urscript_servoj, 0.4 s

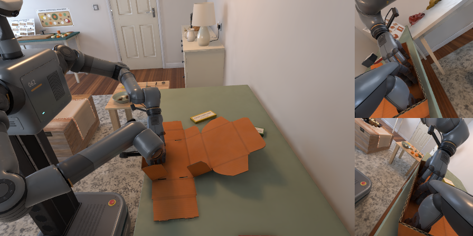R joints 38 53 -44 105 91 -67 -48, 517 -113 806, 0 0 -100, -3 100 0, 48, tips 17 15 124, 27 81 125, 6 78 125, -15 79 121. L joints 43 49 -57 113 69 -54 -13, 500 16 805, 1 -1 -100, -23 97 -1, 41, tips 17 -19 123, 26 -76 125, 6 -79 125, -15 -79 121. Torso joints 594. Base. Camera 675 -713 1406, -8 84 -53, 100 5 -6
servoj([0.6608, 0.9262, -0.7736, 1.8364, 1.5818, -1.1718, -0.8315]) # right
rq_move(127) # right
set_thumb([0.017, 0.015, 0.124]) # right
set_index([0.027, 0.081, 0.125]) # right
set_middle([0.006, 0.078, 0.125]) # right
set_ring([-0.015, 0.079, 0.121]) # right
servoj([0.7429, 0.8488, -1.0023, 1.9792, 1.2075, -0.9466, -0.2327]) # left
rq_move(146) # left
set_thumb([0.017, -0.019, 0.123]) # left
set_index([0.026, -0.076, 0.125]) # left
set_middle([0.006, -0.079, 0.125]) # left
set_ring([-0.015, -0.079, 0.121]) # left
set_torso([0.594])
set_base([0.000, 0.000, 0.0000])

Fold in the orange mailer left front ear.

servoj([0.5728, 1.0070, -0.7631, 2.0057, 1.5221, -1.1148, -0.7202]) # right
rq_move(131) # right
set_thumb([0.017, 0.016, 0.124]) # right
set_index([0.027, 0.078, 0.125]) # right
set_middle([0.006, 0.078, 0.124]) # right
set_ring([-0.016, 0.079, 0.121]) # right
servoj([0.7057, 0.8910, -1.0072, 2.0714, 1.2011, -0.9502, -0.2371]) # left
rq_move(130) # left
set_thumb([0.017, -0.015, 0.124]) # left
set_index([0.026, -0.078, 0.125]) # left
set_ring([-0.016, -0.079, 0.121]) # left
set_base([0.000, 0.000, 0.0006])
